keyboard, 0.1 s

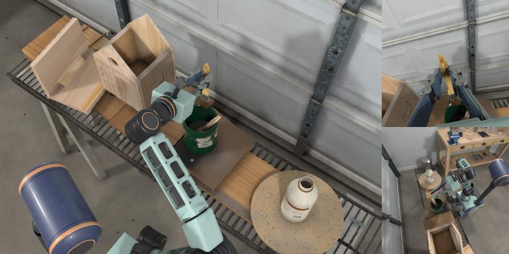R 1 992 760, 50 37 78, 85 -1 -53, 19. Camera 1358, -3 86 52, 100 3 0

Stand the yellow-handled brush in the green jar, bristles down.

> d1 f14 x6
